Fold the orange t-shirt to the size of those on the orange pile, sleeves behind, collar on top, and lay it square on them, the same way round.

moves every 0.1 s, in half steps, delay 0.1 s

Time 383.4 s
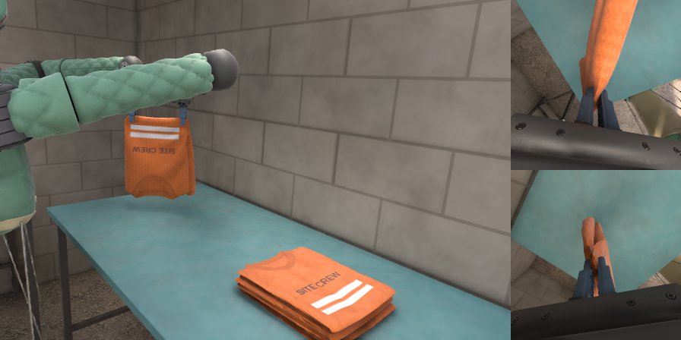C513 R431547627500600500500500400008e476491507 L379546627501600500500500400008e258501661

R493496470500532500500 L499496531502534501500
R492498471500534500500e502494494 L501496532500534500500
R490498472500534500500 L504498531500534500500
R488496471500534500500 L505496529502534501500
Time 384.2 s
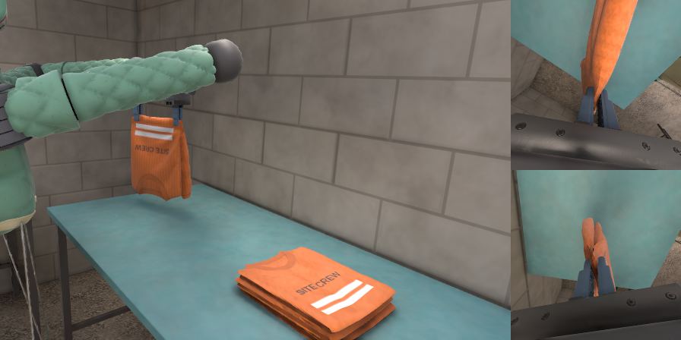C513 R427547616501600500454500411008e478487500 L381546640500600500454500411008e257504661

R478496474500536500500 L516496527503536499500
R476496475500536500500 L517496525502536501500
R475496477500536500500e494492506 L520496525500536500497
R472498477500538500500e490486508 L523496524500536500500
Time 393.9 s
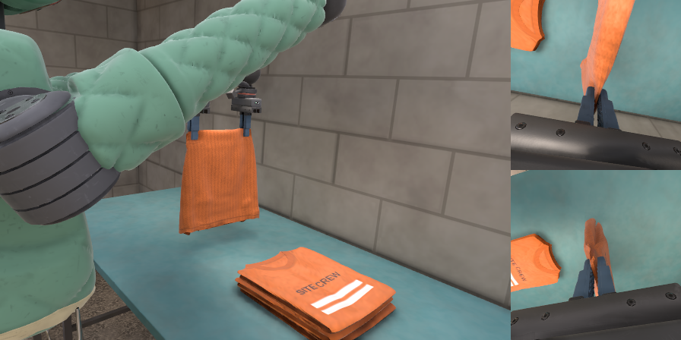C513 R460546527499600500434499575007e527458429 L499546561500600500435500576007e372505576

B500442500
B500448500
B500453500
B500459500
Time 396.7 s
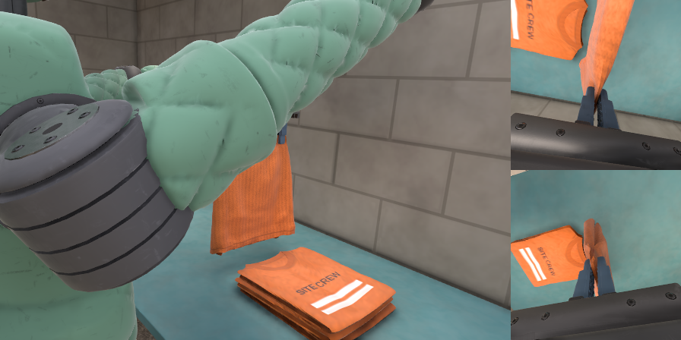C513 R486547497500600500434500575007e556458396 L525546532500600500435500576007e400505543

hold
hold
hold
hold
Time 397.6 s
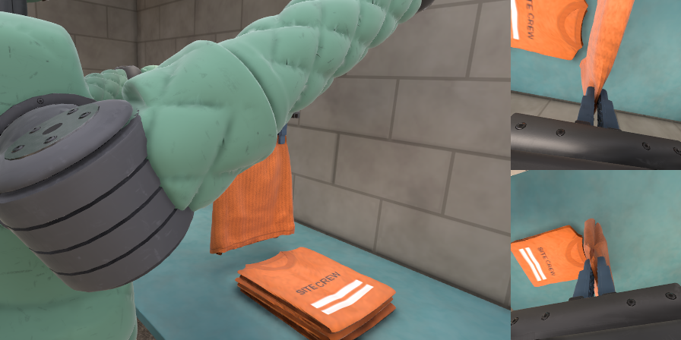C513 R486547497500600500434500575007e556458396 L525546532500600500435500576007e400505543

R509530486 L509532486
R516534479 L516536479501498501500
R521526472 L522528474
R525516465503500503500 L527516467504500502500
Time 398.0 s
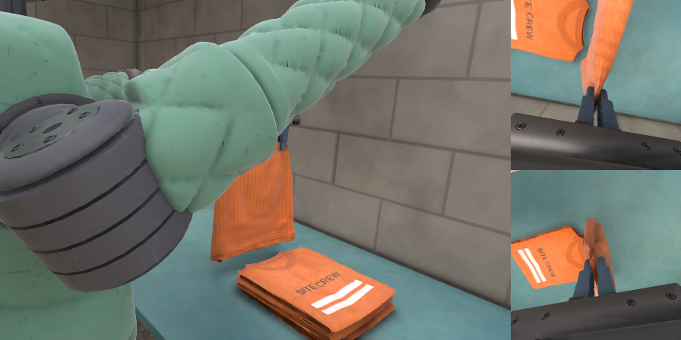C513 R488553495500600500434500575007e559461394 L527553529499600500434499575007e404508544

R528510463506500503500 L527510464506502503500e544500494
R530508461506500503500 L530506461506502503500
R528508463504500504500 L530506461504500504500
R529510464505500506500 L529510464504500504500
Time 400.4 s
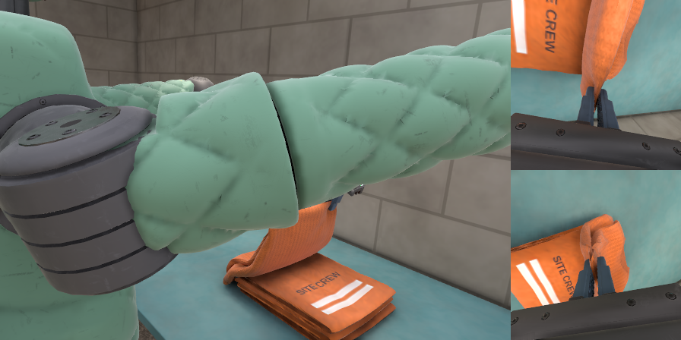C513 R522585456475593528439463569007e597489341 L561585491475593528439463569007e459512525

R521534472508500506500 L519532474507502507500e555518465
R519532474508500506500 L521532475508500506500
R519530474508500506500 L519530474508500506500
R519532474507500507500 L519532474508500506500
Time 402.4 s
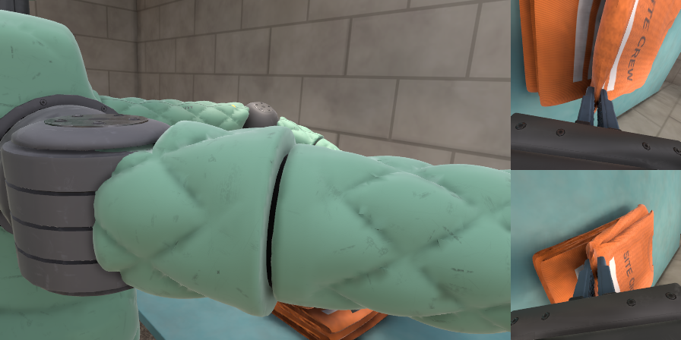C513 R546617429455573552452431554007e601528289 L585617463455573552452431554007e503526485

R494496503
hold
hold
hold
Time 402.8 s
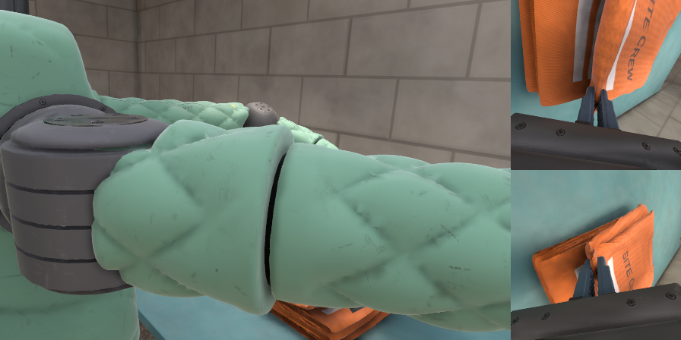C513 R545617429455573552452432555007e601528289 L585617464455573552452432555007e503526484

L497498503
hold
hold
L497496500
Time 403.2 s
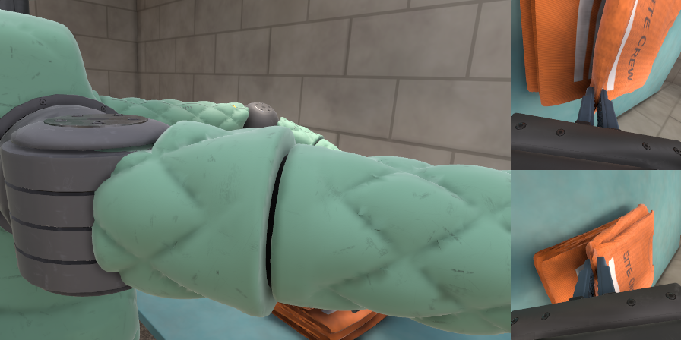C513 R546617429455573552452432555007e601528289 L585617464455573552452432555007e503527485

hold
hold
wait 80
R499498496 L499498496500500503500
R502500493501500501500 L503500492
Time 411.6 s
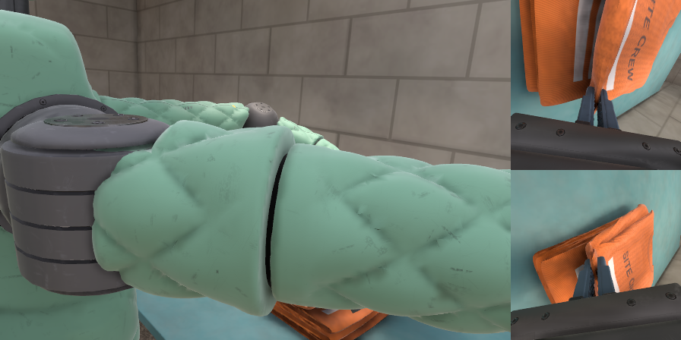C513 R546617429455573552452432555007e601528289 L585617464455573552452432555007e503527485

R505502490 L506502489
R506504492 L506500489
R505504490 L505500490501500501500
R503504492501500501500 L505502490
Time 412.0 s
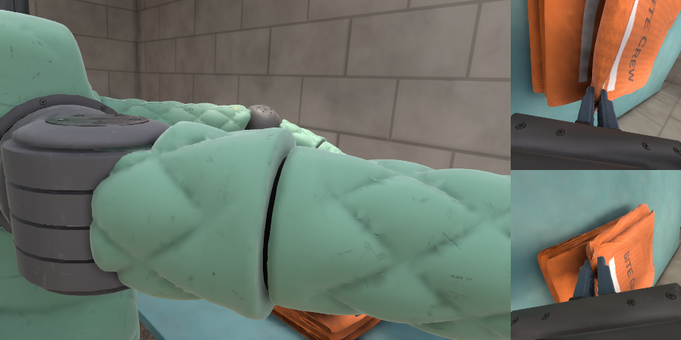C513 R547618427455572552452431554007e600529286 L586618462454572552452431555007e505528481

R503502492 L505502490501500501500
R505502490501500501500 L506502492
R505502490501500501500 L506502492503500500500
R503502492 L503502492
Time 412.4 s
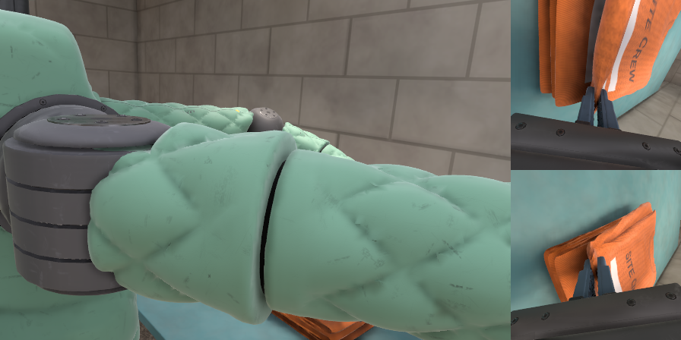C513 R549619425454571553453430554007e600531283 L588619460453571552453430554007e506530478

L500500494501502501500
Le515510475
R496498501
R497498500
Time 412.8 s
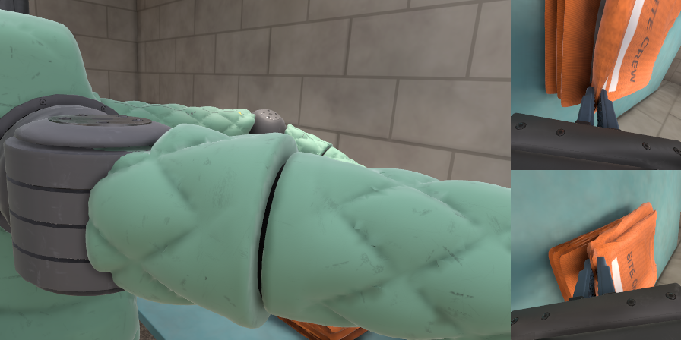C513 R550620425453571553453429553007e599531282 L589620459453571553454429554007e507529477

hold
hold
R496498501
L496496501
R496498501
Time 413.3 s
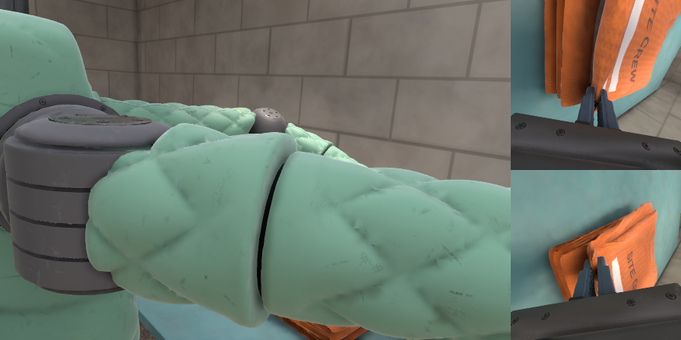C513 R550620425453571553453429553007e599532282 L589620459453571553454429554007e507529477

hold
hold
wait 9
R496496501500500500510 L496496501500498500509
R494492503500500500517 L496494501501498499517
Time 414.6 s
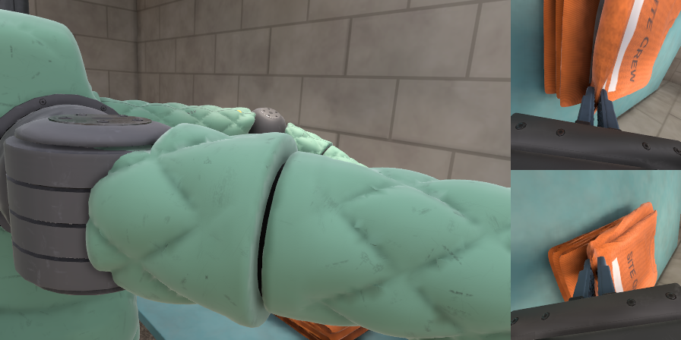C513 R550620425453571553453429553007e599532282 L589620459453571553454429553012e507529477

R494490503 L496492504
R494490503500500500514 L494492503
R497494497 L499494499
R503496492 L505494490
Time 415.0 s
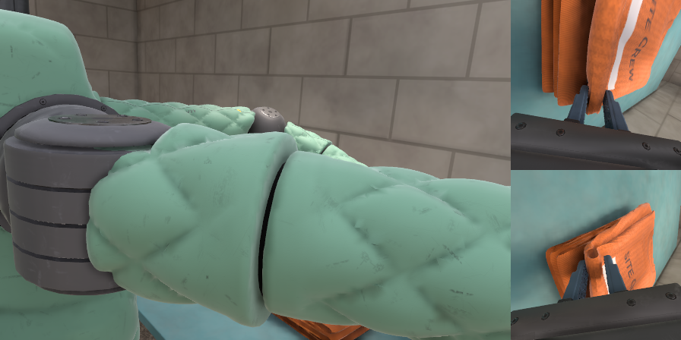C513 R549619425453571553454429553026e599531282 L589619459453571553453429553024e507529478

R513496482497500497500 L513494482497500497500
R519496474495500494500 L518494475493500496503
R521492470490500490500e496484487 L524494470489500491500
R527490467486500488500e499476490 L527490464486500488500
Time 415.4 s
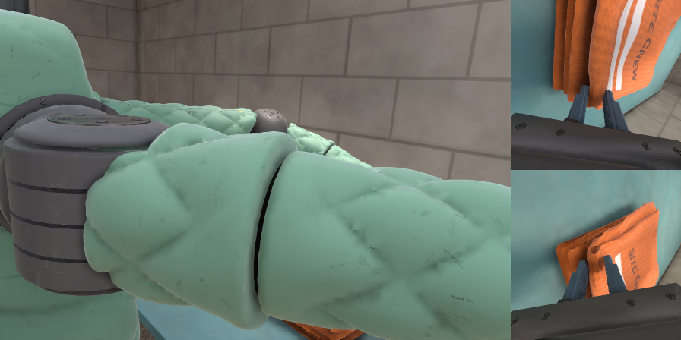C513 R554619420456575550451433556026e598529278 L593618454456575550451433556027e508530475

R526484470483500485500 L524484467483500485500
R524480470481500482503 L524480470479500481500
R518470475475500479500 L519472477478500479500
R513462482474500478506 L513462482477500478505
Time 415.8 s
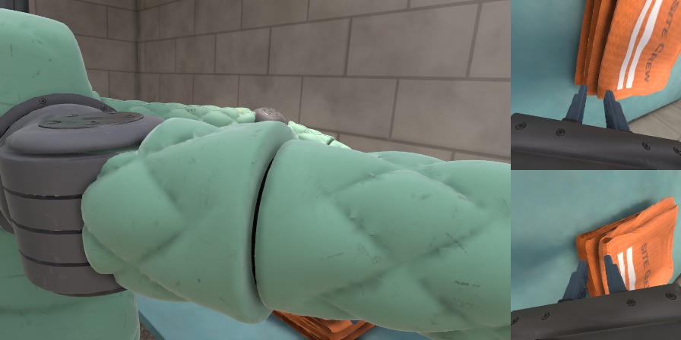C513 R559615413466586539444448565029e598521277 L599615448466586538443448564027e507529478

R503452494474500478500e510448543 L503454494475500477500e473484539
R496450501477500478500e510448554 L496450504475500479500e469486546
R493464504483498485500e509466538 L494462505485500487500
Re505490520
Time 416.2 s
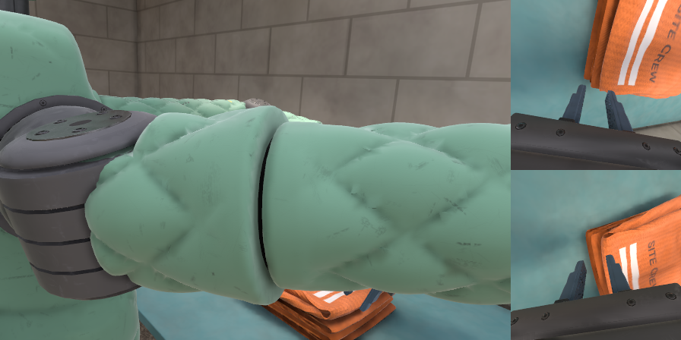C513 R560606413479594525438467571032e599511284 L599606448478594525438467571032e500524489

hold
L499498496500500500500
hold
hold
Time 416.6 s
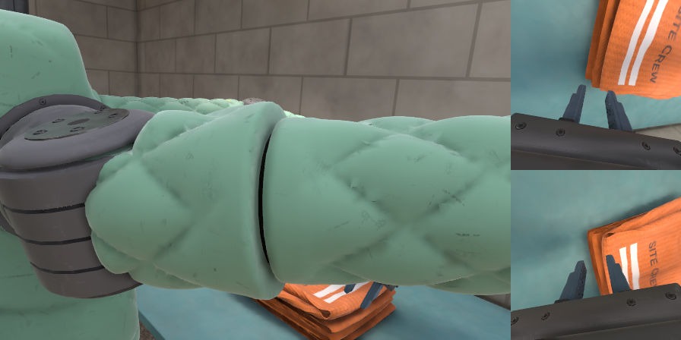C513 R560606413478595524437467571032e599511284 L599606447478594525437467571032e500524489

hold
R494496503 L494496503
R494496503 L494496503
hold
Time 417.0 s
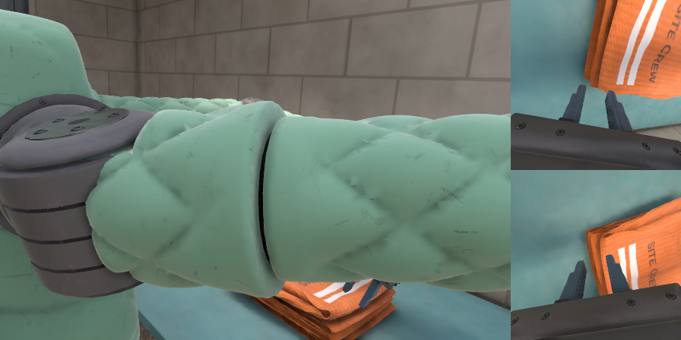C513 R559606413478595524437468571032e599511285 L599606448479595525437467571032e499524489

hold
R475488515496502496504 L487486521494500497505
R452478528492502491509 L474476546490500493509
R439472538490500490500 L467472564488500490500
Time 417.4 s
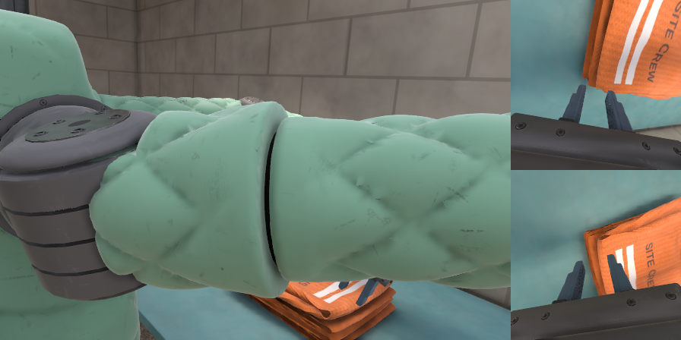C513 R555604416481596522437471572041e600508292 L597604452481596522437471572032e495523495

R436474540489500491505e508466596 L465474565488500490514e456500555
R437478538489500491500e505464599 L467476564489500491500
R434480538489500491505e502466608 L468478565490500490505
R429486539490500490500e499476613 L467486570492500491500
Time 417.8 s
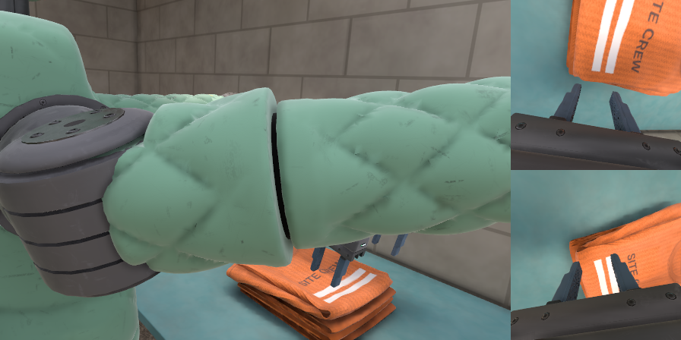C513 R542600424488598514436481574051e601500312 L590600466488598513435482574051e482521509

R425490543492500491505e495478620 L464490575490500493505
R422496546490500493500e490484624 L461496581490500493500
R421498547492500494504e485488621 L459498582490500493505
R419502546492500494500e479492621 L461502581493500493500
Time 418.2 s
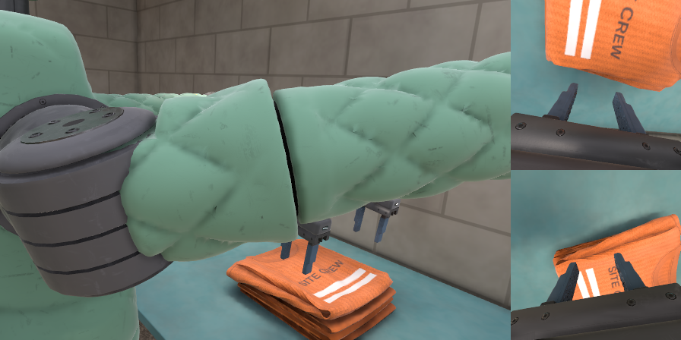C513 R526599434494600507435490575060e599494338 L583599483494600507434491575061e468522521

R424502544493500493504e475496617 L464502578495500494504
R425506543495500494500e472502614 L464504575495500494500
R431508540496500496503e470506602 L465508571493500496500
R431512537496500496500e469510598 L469512570496500496500
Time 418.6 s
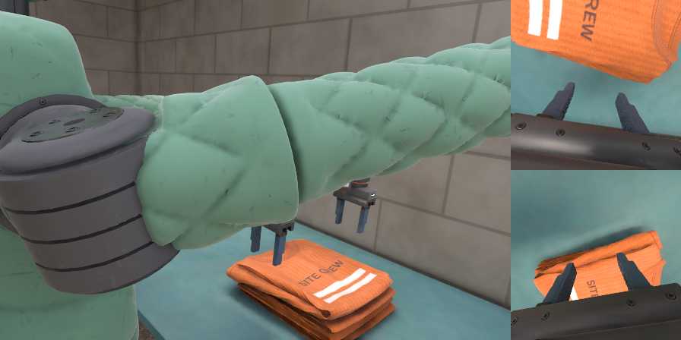C513 R511601443498600503435497576067e592492362 L575601499498600502434497575065e455525529

R435514536497500497503e469518590 L471514566497500497505
R439516535499500499500e469518581 L471514563497500497500
R445516529499500499500e472522570 L474516554
R464510517 L485510533499500499500
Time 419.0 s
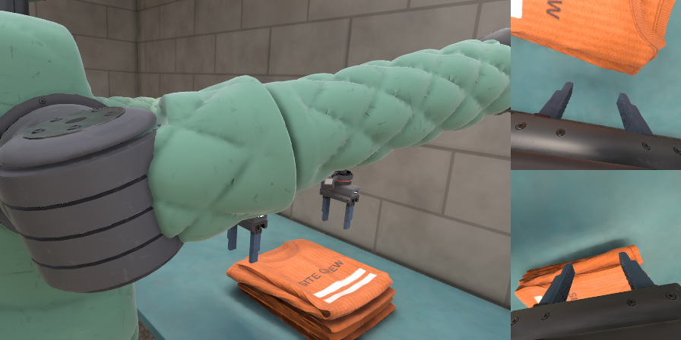C513 R498605451500600500435500576070e585493380 L569605513500600500434500575070e446527533

L495500510
hold
hold
hold
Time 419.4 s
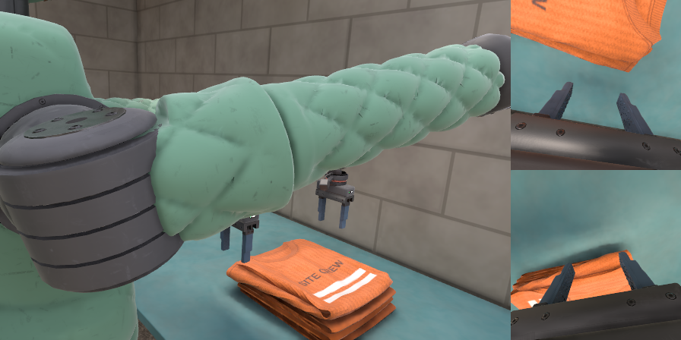C513 R497605452500600501435500576070e584494381 L569605515500600500434500575070e445528534

hold
R499498499 L499498499
R502498496 L503498494
R503498494
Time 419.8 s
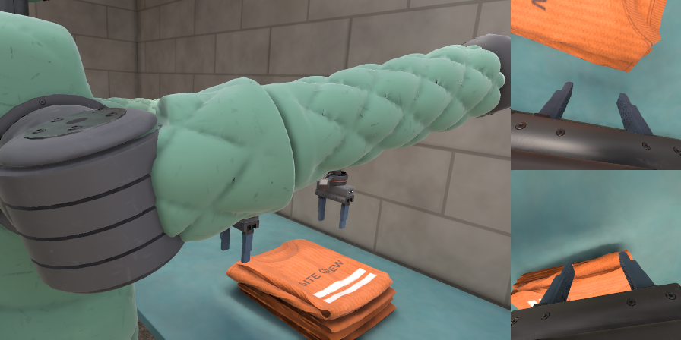C513 R497605452500600500435500576070e584494381 L569605515500600499434500575070e445528534

R503498494
hold
hold
R497516500500500500508 L497516500500500500508
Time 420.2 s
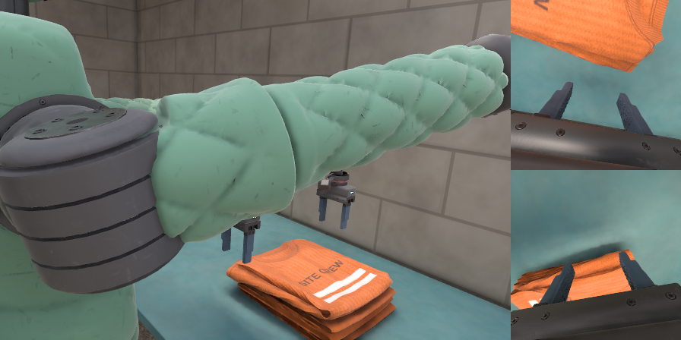C513 R497605451500600501435500576070e585494381 L569605514500600500434500575070e446528534

R497536500500500500515 L496536501500500500515
R499548501 L494548500
R501550504500498500513 L496548498503500500505
R500554503e499542520 L496550498e516532493
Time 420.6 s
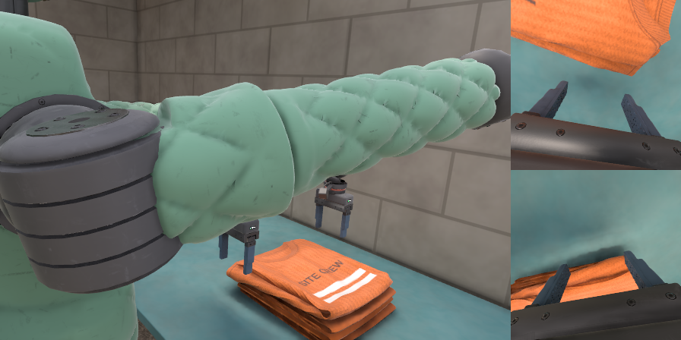C513 R497615452500600500434500575089e585501384 L569615515500600500434500575090e446533534

R501556501e498542518 L494552497e516532491
R501554501500500500500e499544517 L494548497e514534492
R504552502 L495548494e517538489
R507546504 L495542494e517536489
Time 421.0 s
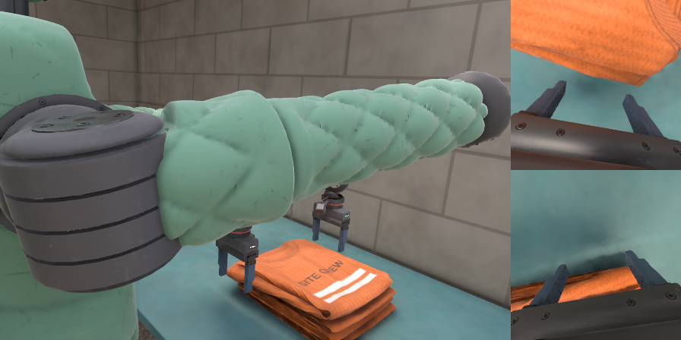C513 R498627454500600500434500575089e584508388 L568626515500600500434500575090e446538533

R506542503 L495536494e513532491
R504524502 L497518494e512520492
L499504496
hold
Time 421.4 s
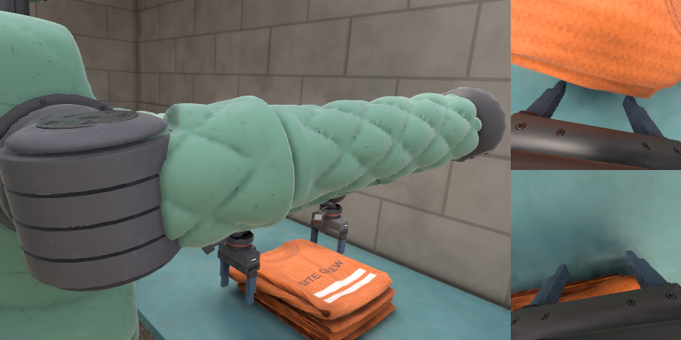C513 R499633454500600500434500575089e584512389 L567631514500600500434500575090e446541533

hold
hold
hold
hold
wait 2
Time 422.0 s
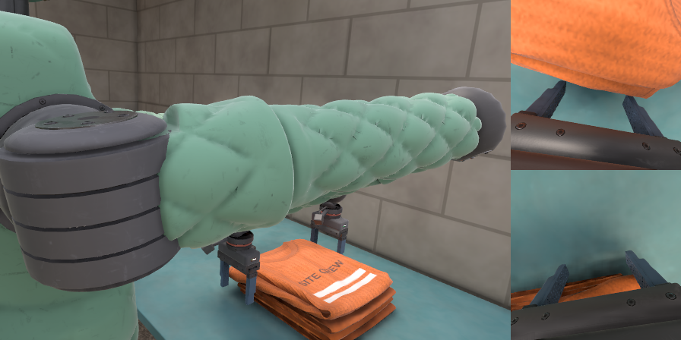C513 R499633454500600500434500575089e584512389 L567631514500600500434500575090e446541533

R503492497 L499496496
R506490500 L497494494
R506488503 L495494494499500499500
R506488503 L495494494
R506488503 L493494493
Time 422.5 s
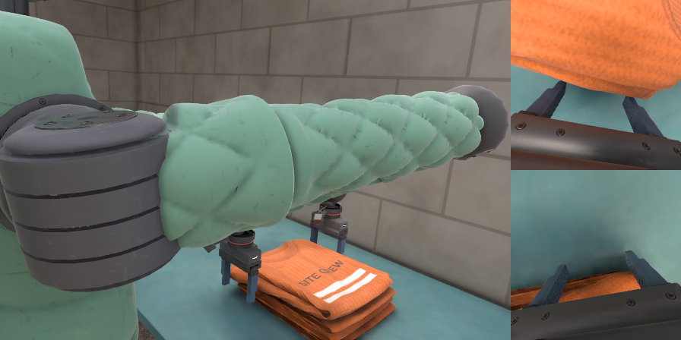C513 R499631455500600500434500575089e584511388 L567631514500600500434500575090e446540533

R507490504 L495492491
R507490504 L495492491
R508490503 L493492490
R507490502 L492492491
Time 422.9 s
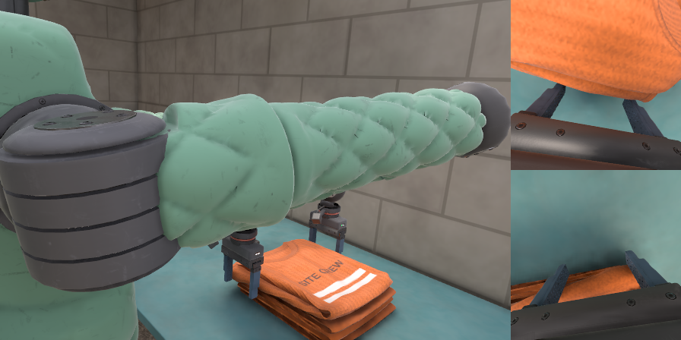C513 R501630456500600500434500575089e584510388 L565630513500600500434501575090e444540534

R506490503 L492490491
R506488503 L492488491
R506488503 L493486490
R504488502 L495486491
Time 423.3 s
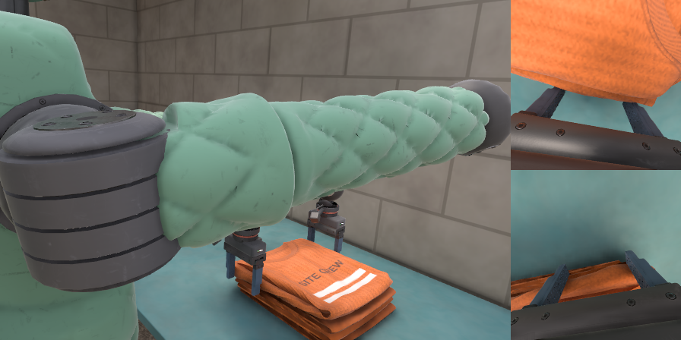C513 R502628457500600500434500575089e585509386 L564629511500600500434501575090e443539534

R504488502 L493486493
R506490503 L493486493
R506490503 L492486491
R504490502 L492488491
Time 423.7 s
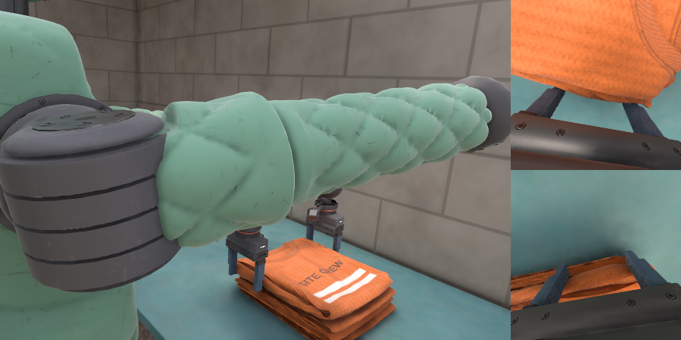C513 R504626458500600500434500575089e585508386 L562626510500600500434500575090e442538535

R504490502 L492488491
R506492503 L493488490
R507492504 L493490490
R507494504 L490492490
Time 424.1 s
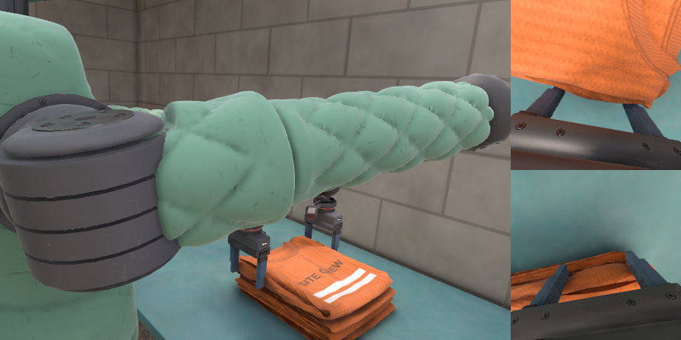C513 R505624460500600500434500575089e585507385 L561625509501600500434501575090e440537536

R507496504 L490494490
R506496503 L490494490e510502496
R506496503 L490496490
R504496502 L495496491
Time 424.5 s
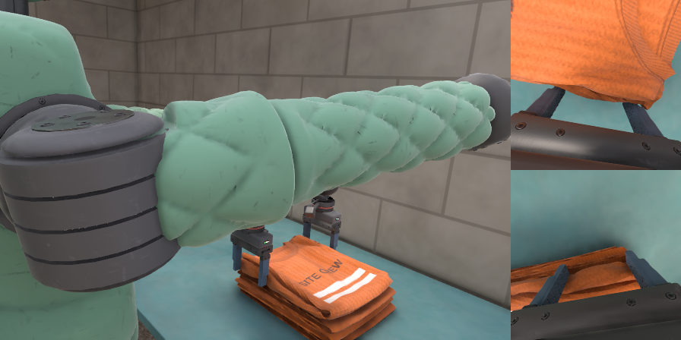C513 R506624461500600500434500575089e586507385 L559624507500600500434500575090e439536536

L497498494
hold
hold
R500498497
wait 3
R489498488501502499500 L511498506
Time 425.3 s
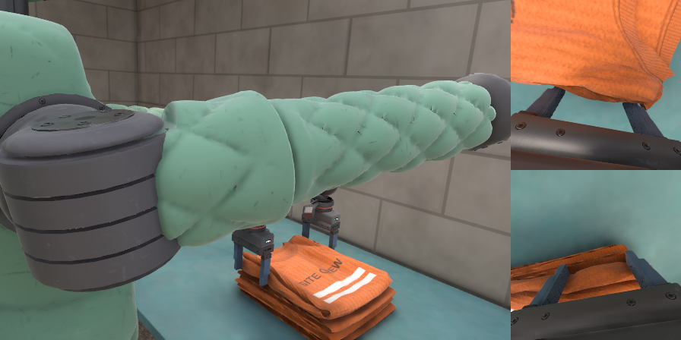C513 R507624461500600500434500575089e586507385 L558624507500600500434500575090e439536536

R478498479e498502504 L522496515501500501500
R471498475e495502510 L526496519
R470494474e498504507 L528494521
R470488474e498502504 L526486522500498500500
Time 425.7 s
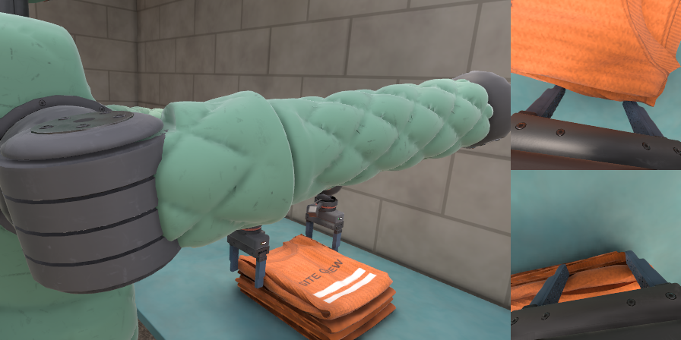C513 R502624458500600500435500576089e585506386 L563624510500600500434500575090e443536534

R471482472e500498500 L525480521
R479470481e502490496 L518468513
R488460487e502484490 L511458506
R492458491e503482489 L506456503
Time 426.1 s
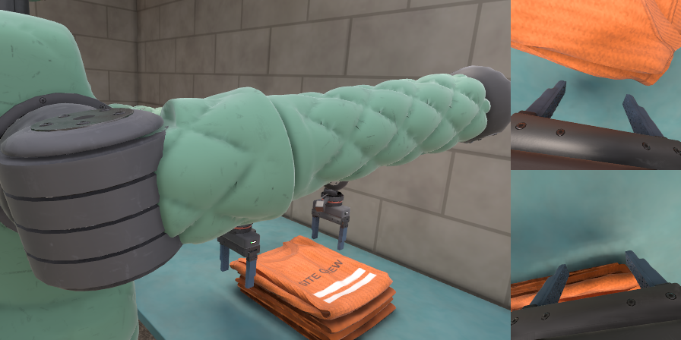C513 R497619453500600500435500576089e584502386 L568619514500600500434500575090e445534534

R495456491 L504456502
R496454496 L503456500
R497460494 L500462497
R499462496 L501460499
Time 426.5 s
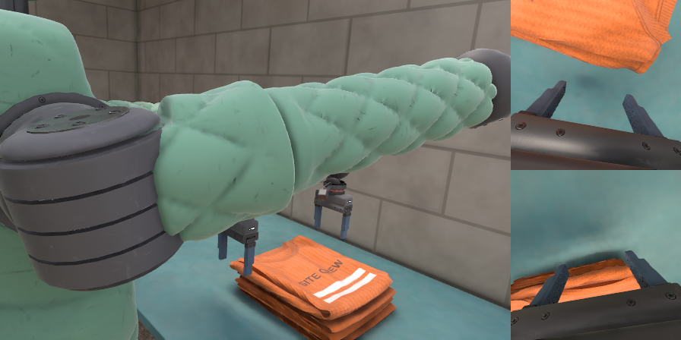C513 R496611452500600500435500576089e584497384 L568611515500600500434500575090e445531534

R500464497 L501462499
R499478499 L500476497
hold
R499498496
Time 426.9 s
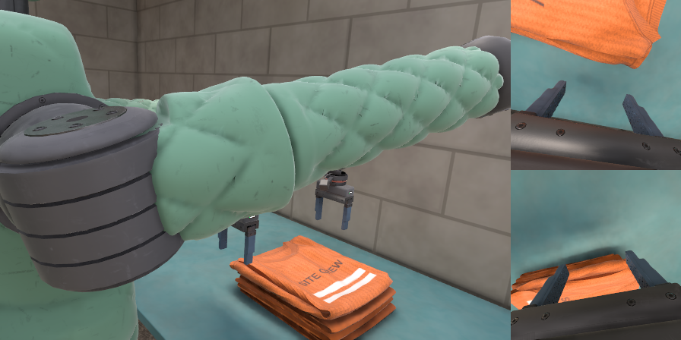C513 R496605452500600500435500576089e584494382 L569605515500600500434500575090e445529534

hold
hold
hold
hold
hold
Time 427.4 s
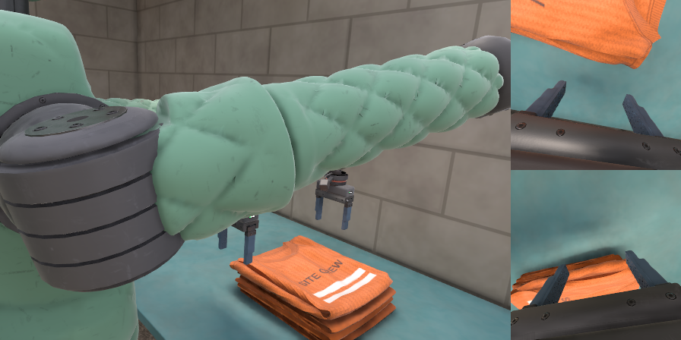C513 R496605452500600500435500576089e584494382 L569605515500600500434500575090e445529534

hold
R496514504501500501494 L491514503500502500494e507510496
R493534512 L484532509
R492546518500498500500 L480544511
R494550520500498500494e492542527 L480548505
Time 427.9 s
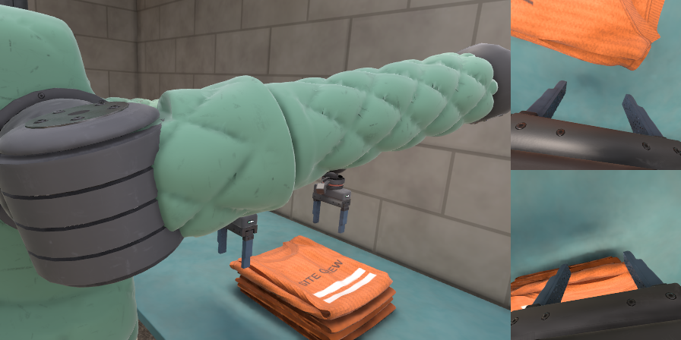C513 R495611455500600500434500575083e583499386 L566611517500600500434500575084e443531535

R499550517 L480550499501500499494e501534499
R508550512500500500495 L483550494e503530497
R511546509 L486542485500500500494
R511540509 L486540483
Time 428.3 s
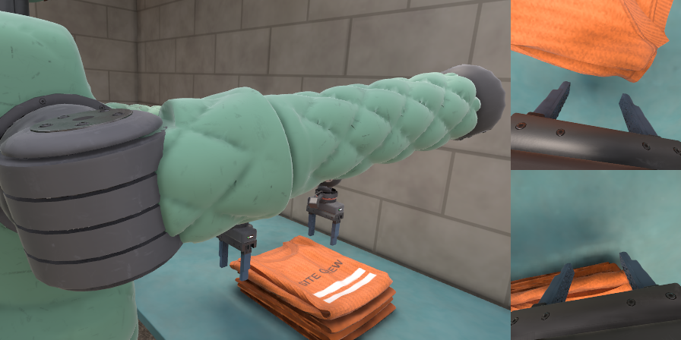C513 R496623458500600500434500575072e582506390 L562623516500600500434500575072e441536535

R508522506 L490522490
hold
hold
hold
